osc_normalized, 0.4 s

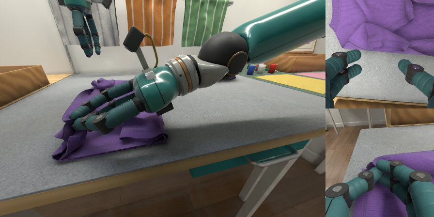R 354 51 820, 0 94 -35, 100 0 -1, 0, tips 0 -5 145, 12 3 146, -12 4 147. L 621 84 909, 4 0 -100, -100 0 -4, 51, tips 0 35 145, 12 -34 147, -12 -34 147. Base. Head -15 28. Camera 181 -23 919, 85 -23 -47, -26 -97 0

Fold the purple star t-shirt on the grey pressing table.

[0.000, 0.000, 0.000, 0.000, 0.000, 0.000, 1.00, 0.000, 0.000, 0.000, 0.000, 0.000, 0.000, 0.000, 0.000, 0.000, -0.004, 0.035, -0.003, -0.041, 0.017, 0.082, 0.28, 0.000, -0.022, 0.000, 0.000, 0.030, -0.006, 0.000, 0.026, -0.006, 0.000, 0.000, 0.000, 0.000, 0.000]
